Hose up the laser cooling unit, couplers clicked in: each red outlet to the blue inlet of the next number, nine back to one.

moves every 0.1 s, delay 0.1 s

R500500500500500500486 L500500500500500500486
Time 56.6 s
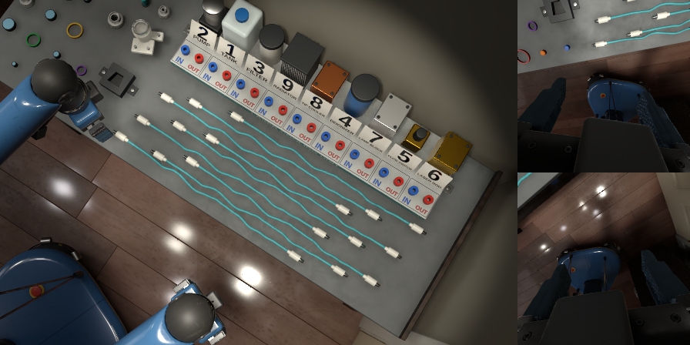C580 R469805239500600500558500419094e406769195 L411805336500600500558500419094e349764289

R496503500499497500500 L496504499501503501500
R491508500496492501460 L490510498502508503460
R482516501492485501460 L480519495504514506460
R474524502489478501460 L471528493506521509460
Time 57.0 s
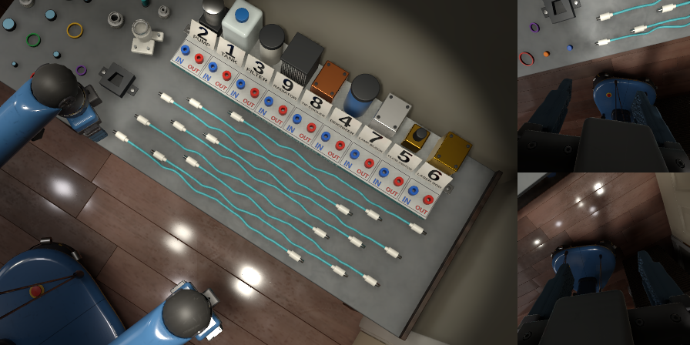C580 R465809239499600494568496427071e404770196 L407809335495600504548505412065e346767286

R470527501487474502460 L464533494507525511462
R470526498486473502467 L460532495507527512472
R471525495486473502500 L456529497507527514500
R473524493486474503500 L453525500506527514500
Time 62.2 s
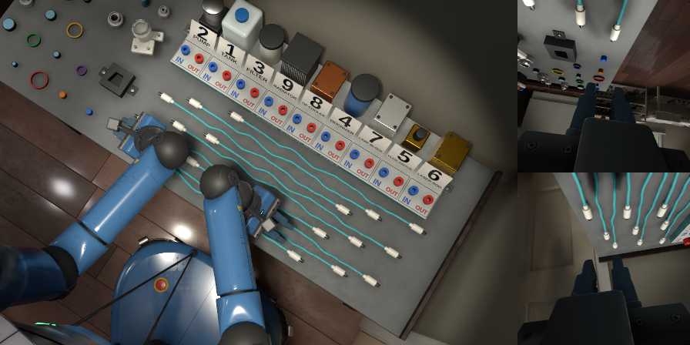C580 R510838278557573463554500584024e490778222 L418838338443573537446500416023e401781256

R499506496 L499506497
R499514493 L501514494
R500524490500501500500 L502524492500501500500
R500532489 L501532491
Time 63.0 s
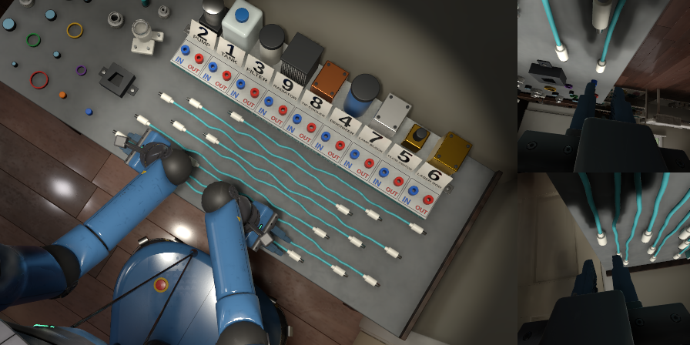C580 R510857272557573462555500583024e489778224 L418857333443573538445500417023e402781258

R500506499 L501507499500501500500
hold
hold
hold
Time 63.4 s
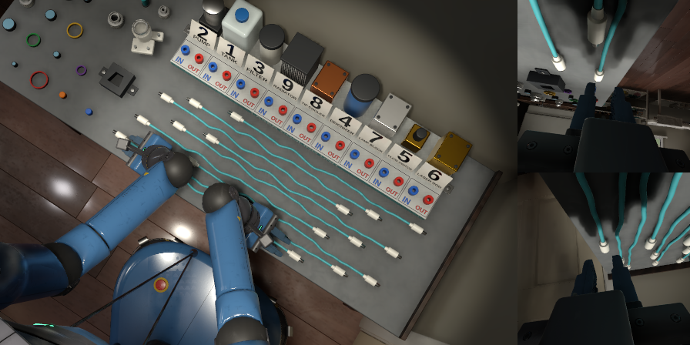C580 R510859272557573462555500583024e489777225 L419859333443573538444500417023e403781258

R505506496500501500500 L492506509
R512512492 L485512517500501500500
R515514490500501500500 L484514518
R515514490 L485513513
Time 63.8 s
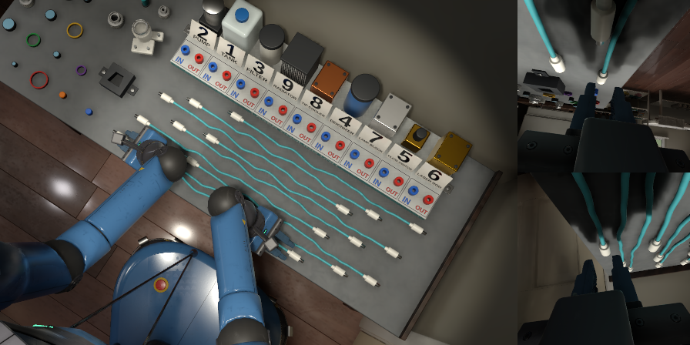C580 R514863269556573461557500582024e490778225 L414863338444573539444500417023e404781261

R512512492 L489511508
R507510494 L493509504
R502508497 L497508501
R500507500501500500477 L499507500500500500477
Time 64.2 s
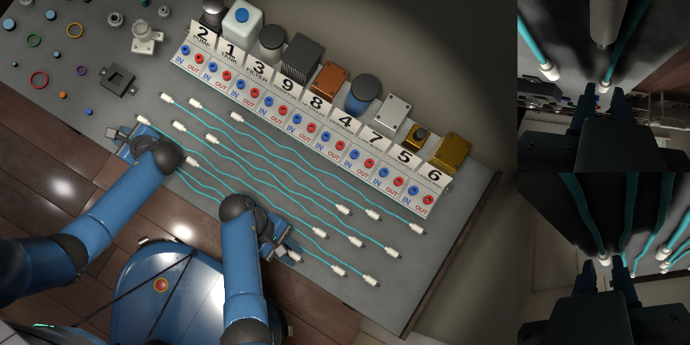C580 R517868266556573461557500582024e491777225 L410868341444573539443500418023e406780263

L500504500
R500501500
hold
hold
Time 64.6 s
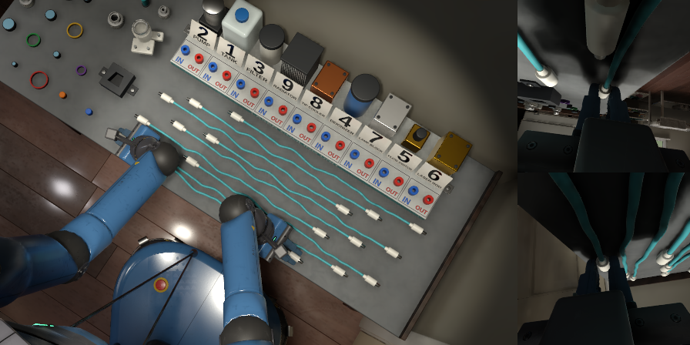C580 R517869266556573462557500582014e491777226 L410869341444573539443500418014e406780264

L500500500
hold
hold
R499496501503503502500 L501496500501496495500
R498491501508507503500 L502492499503492491500
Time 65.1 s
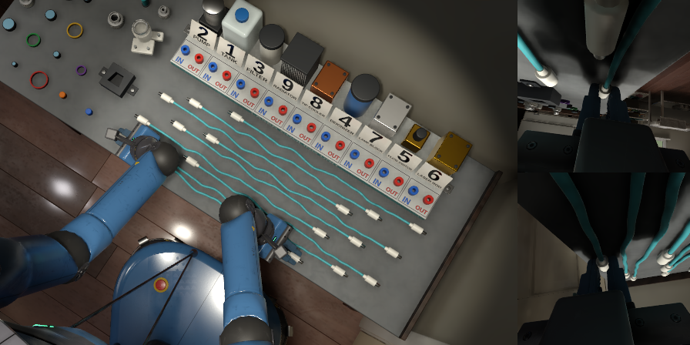C580 R517868267555575462558499581014e491778224 L410868341445574538445502416013e406780263

R497486501514511505500 L502485498505486485500
R497481502519515506500 L502480497506481480500
R496478503521517507500 L504477497506478478500
R496477504521517507500 L505477498506478478500
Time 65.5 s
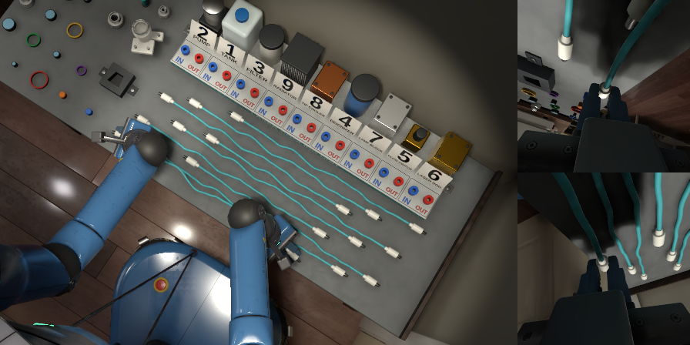C580 R516861268540588473575485565014e493780209 L412861340458585531473521406013e401781256

R496475508521517507500 L506474501507478478500
R496471513522517508500 L507471503507478477500
R495466518522517508500 L509467505506478477500
R494462521521517507500 L511463507506478478500
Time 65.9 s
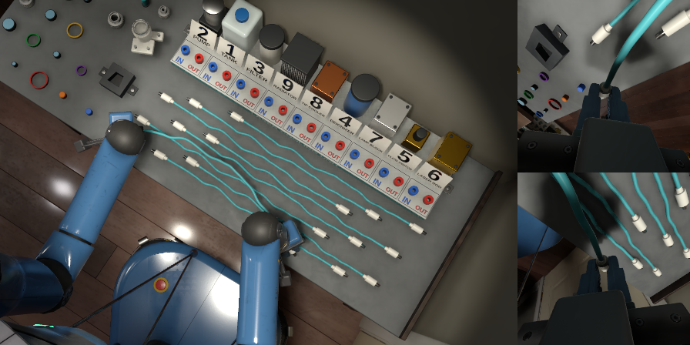C580 R514848273525597496590478537014e493781196 L415848341479593530515533407014e399781250

R494458525521517507500 L513458509507478478500
R494455529522517508500 L515455511507478477500
R494452533522517508500 L516452513506478477500
R494450535521517507500 L516450514506479478500
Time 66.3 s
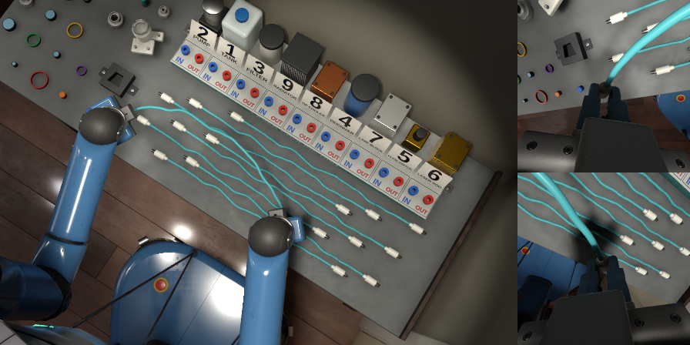C580 R511828285516596522598483505014e493780193 L421828345501593536555530422014e399780248

R494449537520517507500 L517450515507479478500
R492449539520516507500 L517450517507479478500
R490453542519512507500 L516454519506481481500
R486458545517509506500 L516459520505483483500
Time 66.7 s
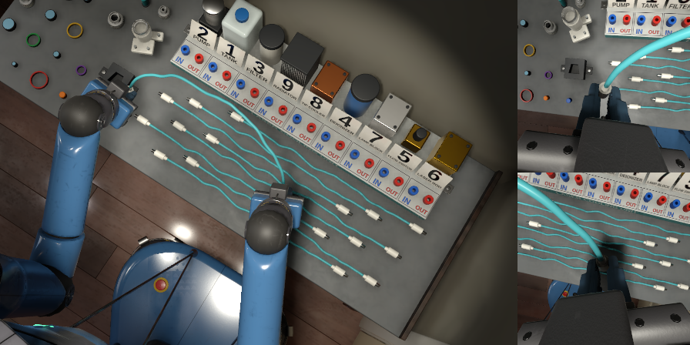C580 R507806302514587546598496479014e493781200 L428806353516586548583514446014e400781251

R482465549514505504500 L517466522505487487500
R478472552511501503500 L516473524505490490500
R475481553507496502500 L515480526504493494500
R472486554505493501500 L514486526503495497500
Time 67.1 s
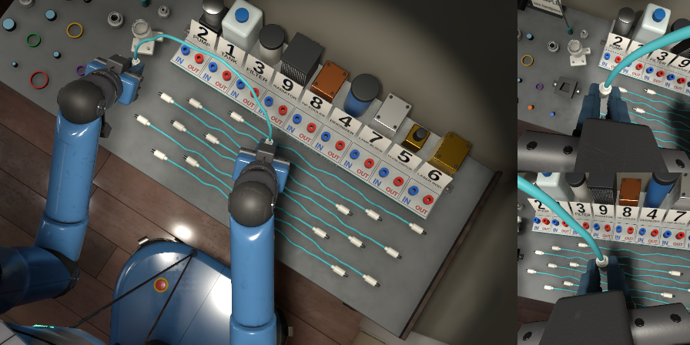C580 R498794324511579560597504476014e493780216 L435794363521580556592503462014e402781260

R471489554504492500500 L514490525503496498500
R471491554503492500500 L514491525503497498500
R471493553503491500500 L514491526503498499500
R472494552504491499500 L513493526503498499500
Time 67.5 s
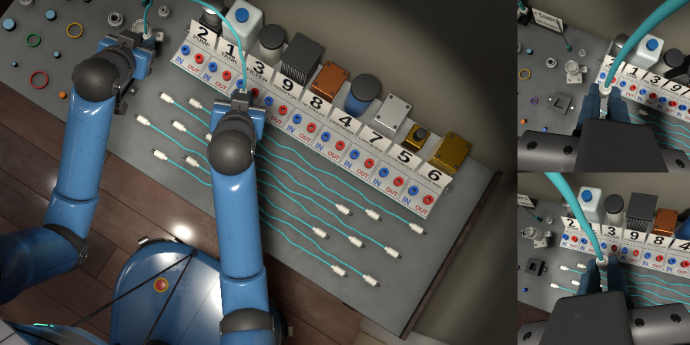C580 R485789348503576565599505488014e490774236 L442790374520577561594503466014e406780271

R476497547504492499500 L512497524503498498500
R481501540503494499500 L511501522504498498500
R487508533503496498500 L509506520504498498500
R492513527504497498500 L508511518504499498500
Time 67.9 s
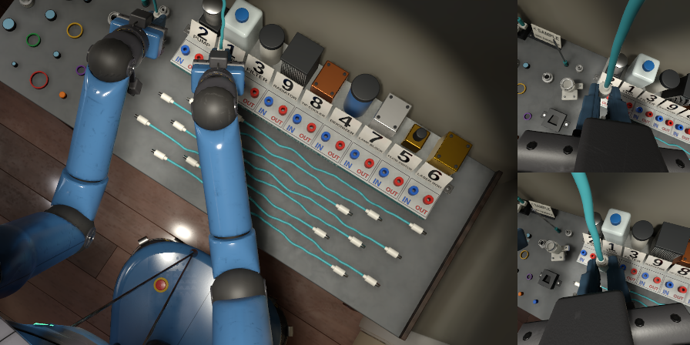C580 R476790367499573568600504497014e487766250 L447791385520574565595502470014e409778277

R496517521505498497500 L507515517504500498500
R499518517505499497500 L505517515504500498500
R501516511 L503514511504500498500
R501510506501500499500 L502509506
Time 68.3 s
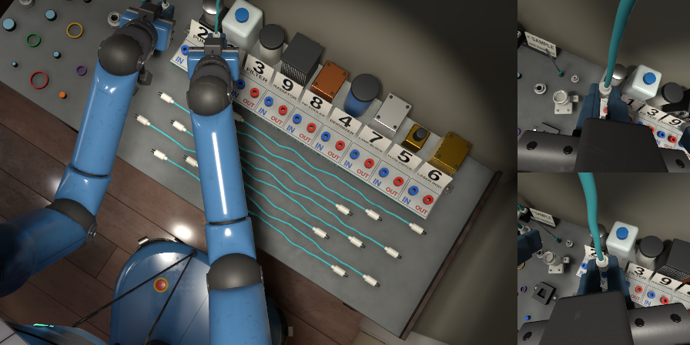C580 R475797375500569573600501499014e486764253 L449797391522569569595500470014e409778278

R501504502501500499500 L501504502501500499500
L500500500
hold
hold
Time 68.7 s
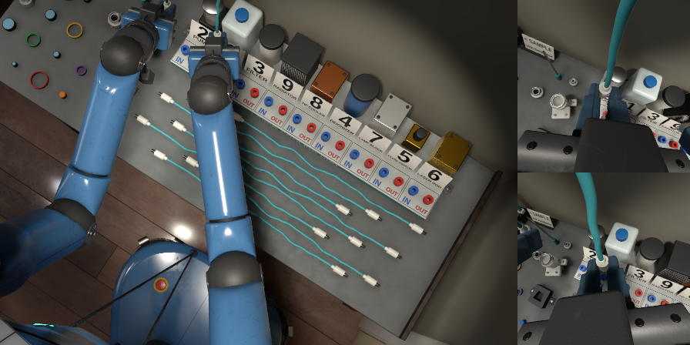C580 R475798376501568573600500499014e486764254 L449799392522568570595500470014e409778278

R500500500
R500502500 L500501500
R500505500e500506500 L500505500e500505500
R500511500e500512500 L500511499e500512500
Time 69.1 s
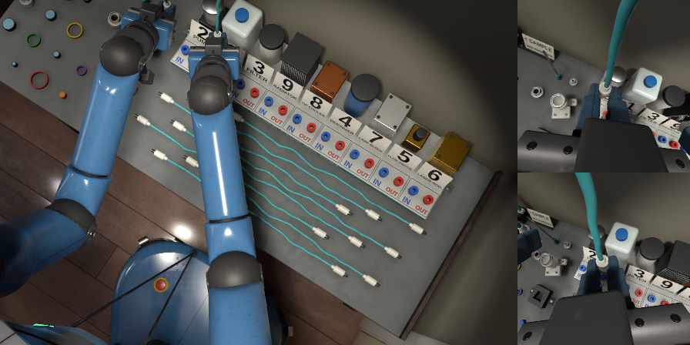C580 R475799376501568573600500499014e486764254 L449800392522568570595500470014e409779278

R500516500e500517500 L500516499e500517500
R500519500e500519500 L500520500e500519500
R500524500e500521499 L500524500e500520500
R500526499e500521499 L500525500e500521499
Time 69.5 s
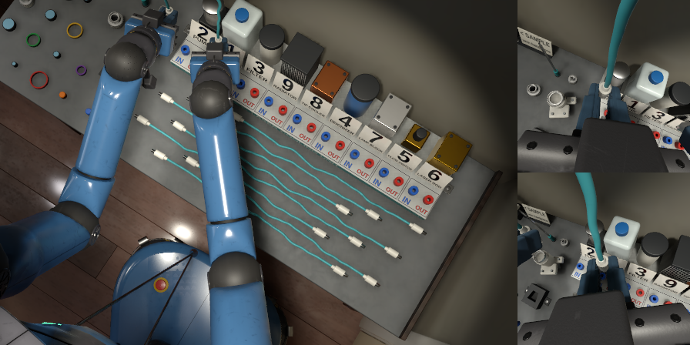C580 R475808376501568573600500499014e486772254 L449809392522568569595500470014e409787278

R500522499e500521499 L500521500e500520500
R500520500e500520500 L500519500e500520500
R500518500e500520500 L500518500e500520501
R500518500e500520500 L500519500e500520501
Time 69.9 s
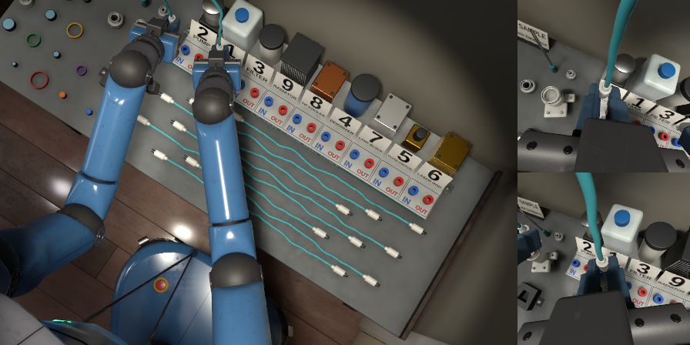C580 R475818376501568573600500499014e486781254 L449818392522568570595500470014e409796278

R500520500e500520500 L500520499e500520500
R500520500e500520500 L500519499e500520500
R500519499e500520500 L500519500e500520500
R500518499e500520500 L500518500e500520501
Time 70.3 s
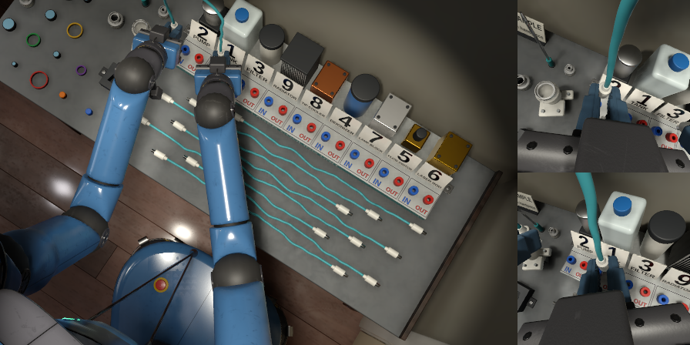C580 R475827376501568573600500499014e486790254 L449827392522568570595500470014e409805278

R499519500e500520500 L500519500e500520500
R499520500e500520500 L500520500e500520500
R500520500e500520500 L500520500e500520500
R500519500e500520500 L500518499e500520500
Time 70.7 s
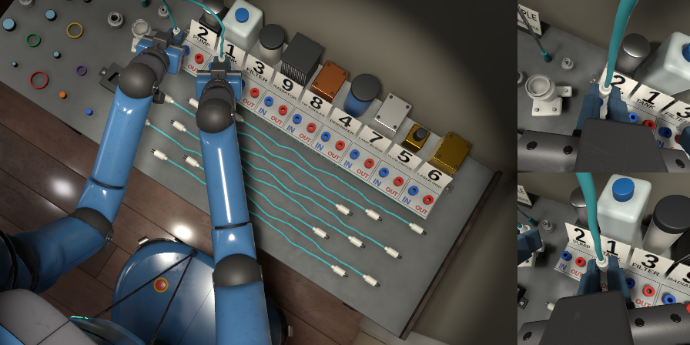C580 R475835376501568573600500499014e486799254 L449836392522568570595500470013e409813278

R500519500e500520500 L500518499e500520500
R500519499e500520500 L500520500e500520500
R500520499e500520499 L500520500e500520500
R500519500e500520500 L500518500e500520500
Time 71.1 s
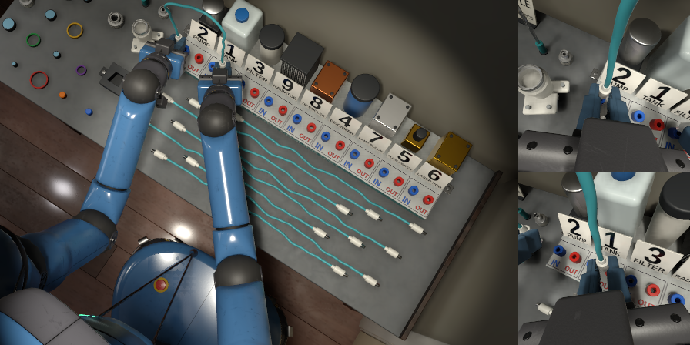C580 R475844376501568573600500499014e486808253 L449845392522568570595500470013e409822278

R500515500e500520500 L500515500e501520501
R500510500e500517500 L500510500e501517502
L500505499
R500500500
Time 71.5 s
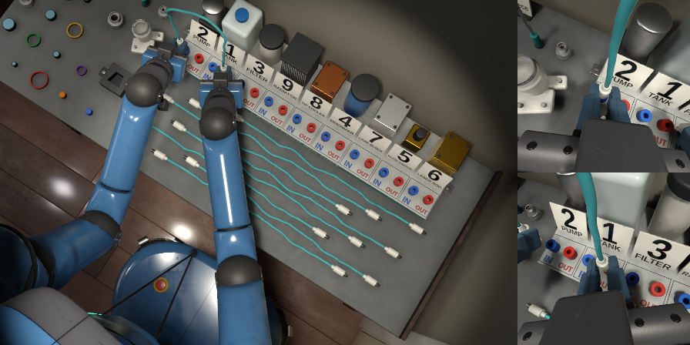C580 R475849376501568573600500499014e486815254 L449849392522568570595500470013e409829278

hold
hold
hold
hold
L500500500
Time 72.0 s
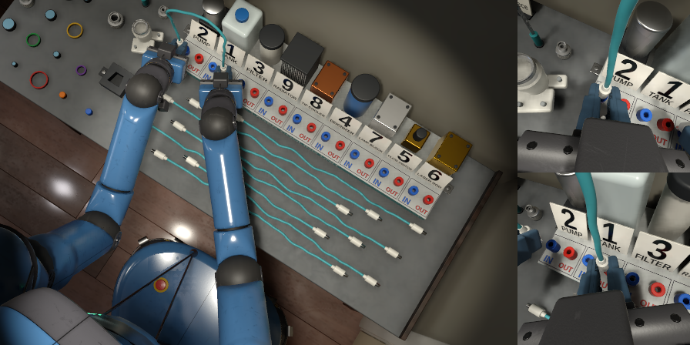C580 R475849376501568573600500499014e486814254 L449850392522568570595500470013e409829278

hold
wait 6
R502507502 L502507503
R504514504 L504514506
R503515503 L503514505
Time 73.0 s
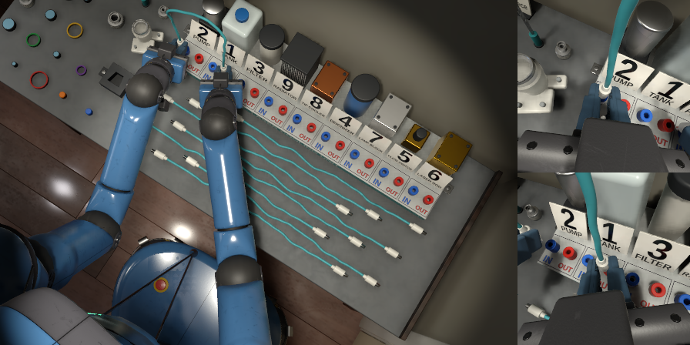C580 R476851376501568573600500499014e486814254 L450852393522568570595500470013e410829279

R501512501 L501511501
R500510499 L500510499499500501500
R500511499499500500500 L500511499
R500516499 L499517499498500500500
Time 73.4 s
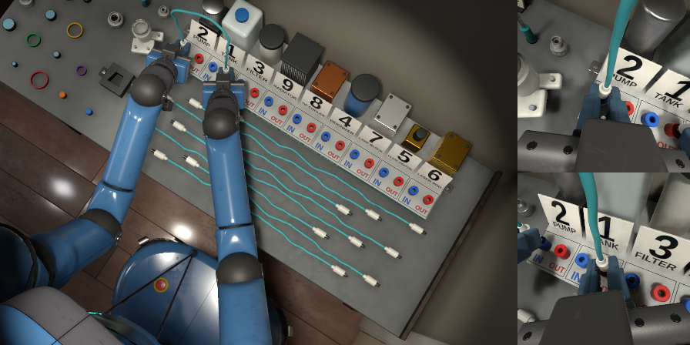C580 R476856377501568574600500499014e486813255 L450856394522568570595500470013e410828279

R500521500497500500500 L499524500497500501500
R500526500495500500500 L500527501496500501500
R500530499 L500531500494500502500
R501532499493500500500 L500533500
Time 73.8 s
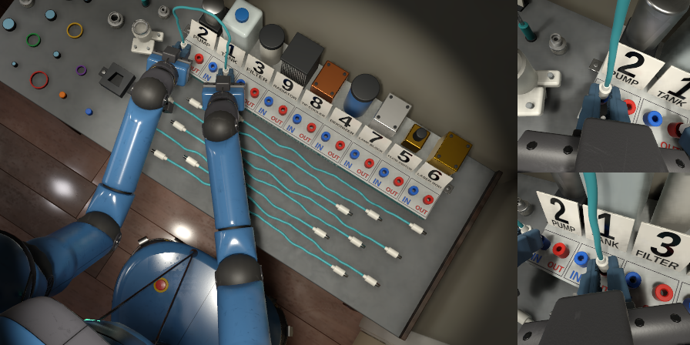C580 R476857377501566575600500499014e486813256 L450858393522566571595500470013e410828279

R501532499
R500521500493499501500 L500522501493500502500
R500513500495499501500 L500513501494500501500
R500505500496500500500 L500505501495500501500
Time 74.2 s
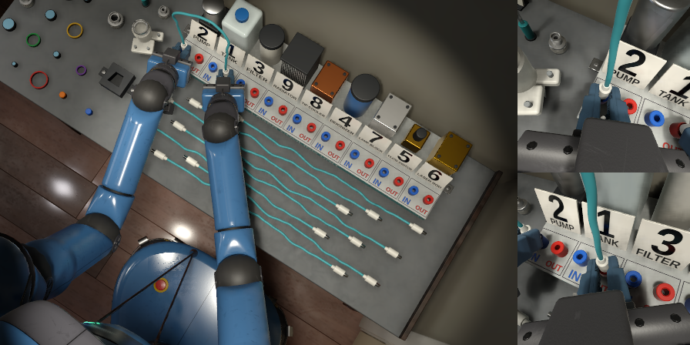C580 R476858377501566575600500499014e486814255 L450859393522566572595501470013e409829278

R500498500498500500500 L500499501497500501500
R500497500 L500497501
hold
L500497501500500500500
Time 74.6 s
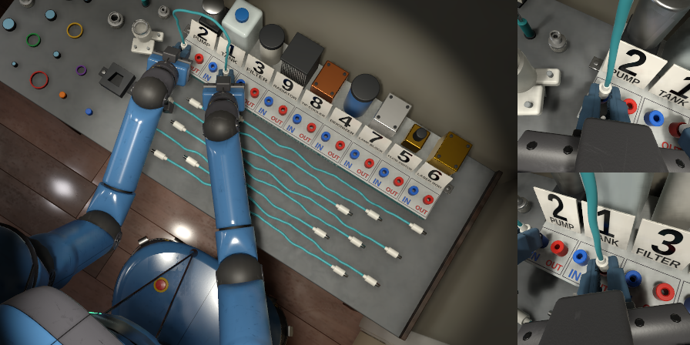C580 R476858377501568573600500499014e486814254 L450859393522569570595500470013e410829278

hold
R500497500501500500510 L500498501501500500510
R500498500
R500499500500500500500 L500500501500500500500
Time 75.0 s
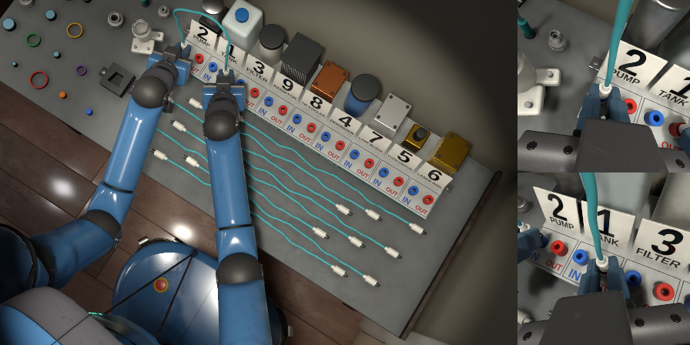C580 R476858377501568573600500499014e486814254 L450859393522569569595500470013e410829278

R500500500
hold
L499501499
R500500498 L499500498
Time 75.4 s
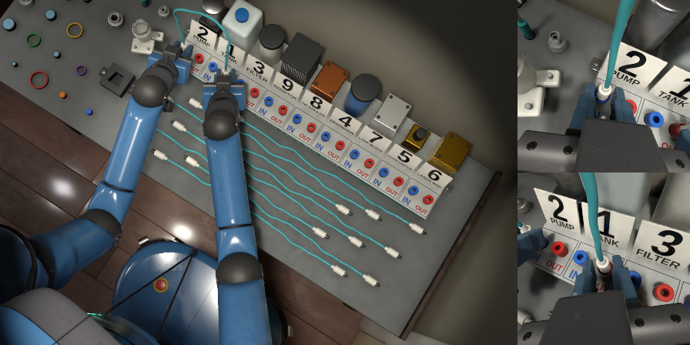C580 R476858377501568573600500499024e486814255 L450859394522569569595500470023e410829279

R500497495 L499497496
R500494493 L498494493
R500489488 L497489489
R501484483 L496484484
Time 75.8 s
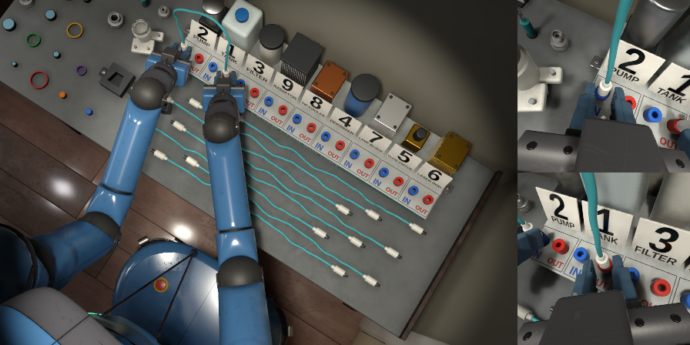C580 R476855374501568573600500499024e487816251 L449856391522569569595500470023e409829276

R505482477498499499500 L497481480500502502500
R511482472496497497500 L500481477498505506500
R523486467491495494500 L506486476496510511500
R535492465486492492500 L513491478494514516500
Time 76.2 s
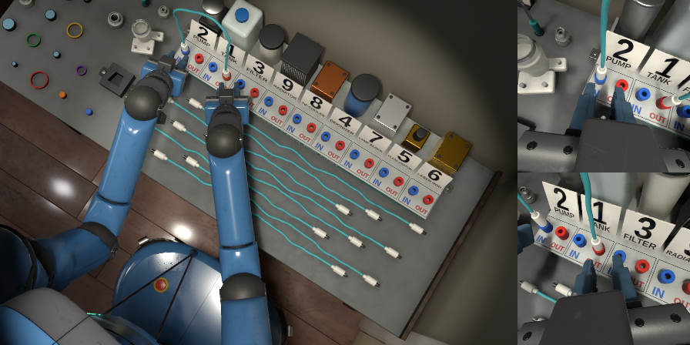C580 R482848362501573568600495503024e489821244 L449848381521573566592508462023e408830272

R544497463482490491500 L519495480493517520500
R551500460480489490500 L522498480492519523500
R554501460479489489500 L523500480491520524500
R555502460478488488500 L522500480491520524500
